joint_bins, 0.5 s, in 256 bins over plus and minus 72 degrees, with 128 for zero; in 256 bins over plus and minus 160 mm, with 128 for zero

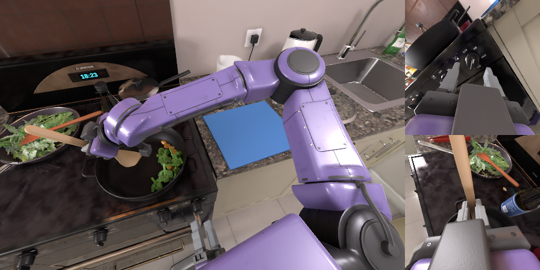R joints 113 25 78 112 -101 -48 49, 495 114 1079, 51 61 -60, 85 -45 26, 16. L joints -12 12 94 105 106 -90 65, 238 -90 848, 99 -17 0, -11 -63 -77, 56. Torso joints 734. Base. Head -26 50. Camera 120 -33 1446, 58 -28 -77, -44 -90 0

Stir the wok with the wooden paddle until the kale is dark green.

128 128 128 128 128 128 128 0 128 128 128 128 128 128 128 152 128 128 128 128 128 128
